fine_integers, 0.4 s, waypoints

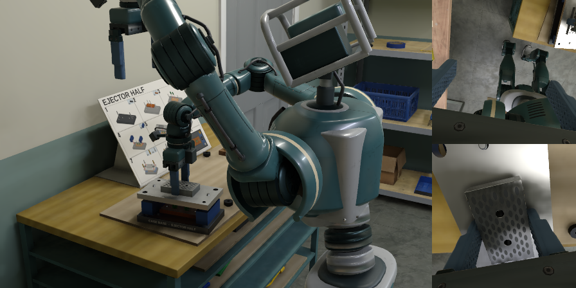R 437 -31 109, 0 0 -100, 16 -99 0, 54. L 348 230 496, 0 0 -100, 0 -100 0, 110. Base. Camera -332 1073 713, 48 -81 -34, -86 -51 0
43707,-3125,10917,31266,2580,-34,5408,34842,23047,49585,-31415,-28,6,11000,0,0,0

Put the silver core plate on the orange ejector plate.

43681,-3143,10352,31258,2579,-8,3399,34725,23037,49546,-31416,-28,-10,11000,-4,-6,0
